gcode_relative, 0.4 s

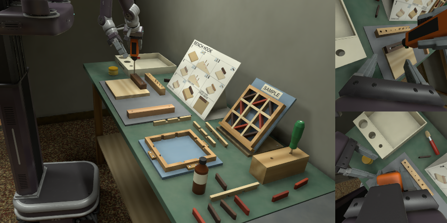R 448 154 214, 13 48 -87, 97 -25 0, 46. L 388 211 153, 44 -55 -71, -31 -84 45, 75. Base. Camera 318 -1434 637, 18 87 -45, 98 -17 6

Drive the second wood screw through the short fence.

T1 G91 G1 X6.8 Y-22.3 Z32.2 A0.0 B0.0 C0.0 S36.3
T2 G91 G1 X0.4 Y0.4 Z-0.3
